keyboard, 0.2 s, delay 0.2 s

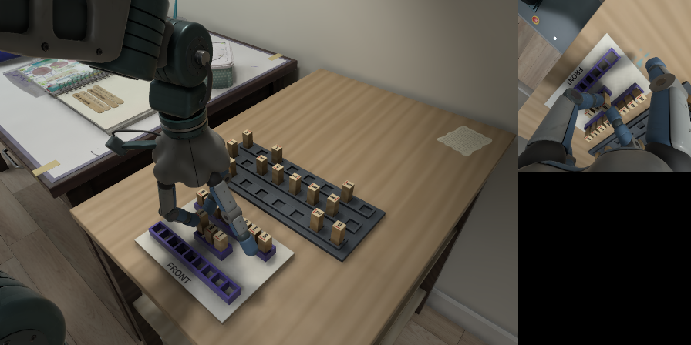R -103 425 405, 0 100 0, 68 0 73, 11, tips 0 -15 156, 98 0 155, 0 15 156, -109 0 150. Base. Camera 499, -2 65 76, 100 3 0

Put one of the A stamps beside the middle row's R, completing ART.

> f5 x11
